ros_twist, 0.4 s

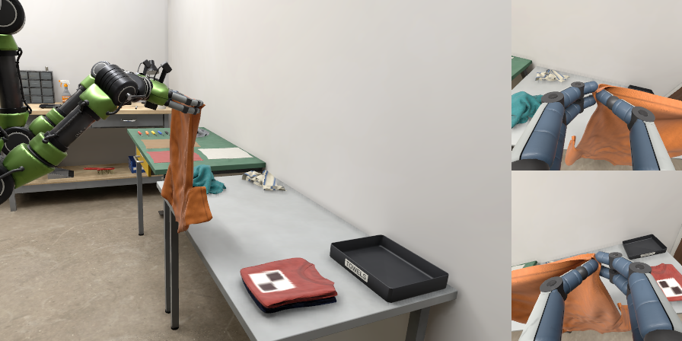R 569 -128 1250, 95 5 -31, -1 -98 -18, 0, tips 0 -6 143, 12 7 145, -12 6 145. L 572 161 1251, 95 -6 -31, 0 -98 17, 0, tips 0 8 143, 12 -7 145, -12 -7 145. Base. Camera 279 -1192 1372, 40 88 -27, 91 -40 5

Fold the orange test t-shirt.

right_twist: {linear: {x: -0.086, y: 0.002, z: -0.077}, angular: {x: -0.01, y: 0.25, z: 0.05}}
right_gripper: {position: 0.000}
right_thumb: {thumb_x: 0.000, thumb_y: 0.000, thumb_z: 0.000}
right_index: {index_x: 0.000, index_y: 0.000, index_z: 0.000}
right_middle: {middle_x: 0.000, middle_y: 0.000, middle_z: 0.000}
left_twist: {linear: {x: -0.091, y: 0.001, z: -0.079}, angular: {x: 0.00, y: 0.24, z: -0.04}}
left_gripper: {position: 0.000}
left_thumb: {thumb_x: 0.000, thumb_y: 0.000, thumb_z: 0.000}
left_index: {index_x: 0.000, index_y: 0.000, index_z: 0.000}
left_middle: {middle_x: 0.000, middle_y: 0.000, middle_z: 0.000}
cmd_vel: {linear: {x: 0.000, y: 0.000}, angular: {z: 0.000}}
